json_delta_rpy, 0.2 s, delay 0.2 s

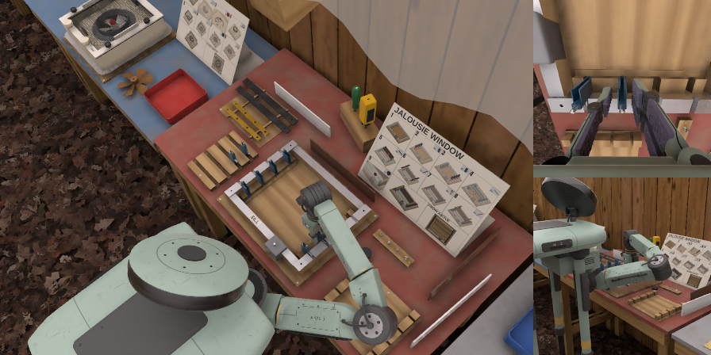R 536 49 75, 0 0 -100, 100 1 0, 30. Base. Camera 117 -482 1520, 25 47 -85, 77 -63 -12

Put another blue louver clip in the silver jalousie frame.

{"arm": {"position": {"x": -0.8, "y": 13.3, "z": 37.0}}}
